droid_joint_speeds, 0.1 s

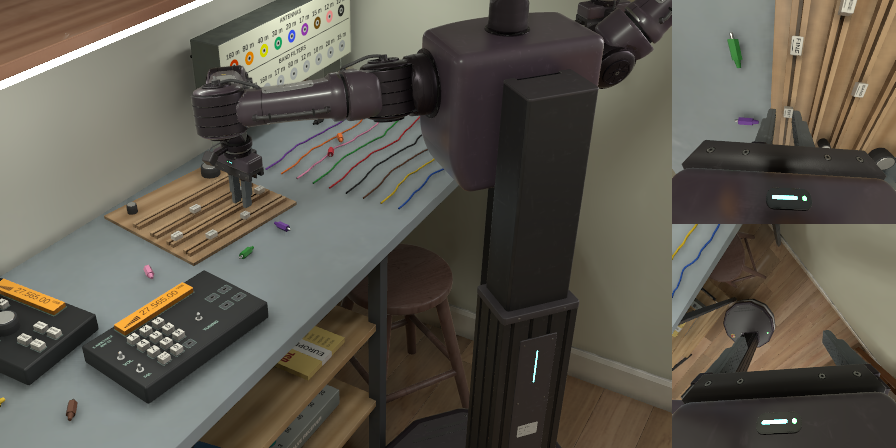R joints 17 135 -7 126 -72 43 123, 327 -394 329, 0 0 -100, 0 -100 0, 110. L joints 73 85 -86 102 -77 -4 49, 392 452 78, 1 0 -100, 85 53 1, 23. Torso joints 805. Base. Camera -1244 736 1038, 81 -25 -53, -31 -95 -3

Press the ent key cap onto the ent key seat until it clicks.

[-0.01, 0.00, 0.00, 0.00, 0.00, 0.00, 0.00, 0.00, -0.07, -0.32, -0.05, -0.28, 0.00, -0.05, 0.03, 0.79, 0.000, 0.000, 0.000, 0.00]
